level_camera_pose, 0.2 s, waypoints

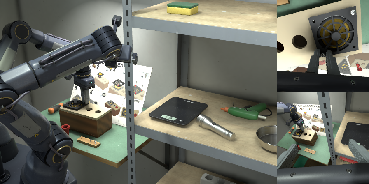R -77 395 1216, 7 50 87, 99 9 -13, 110. L -263 753 1692, 0 100 0, -65 0 76, 14. Base. Camera 876, -1 39 92, 100 2 0
R481599554507550587599509487110 L434688673500600500435500576014 B500500500

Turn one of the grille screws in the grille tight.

L434688673500600500407500537014
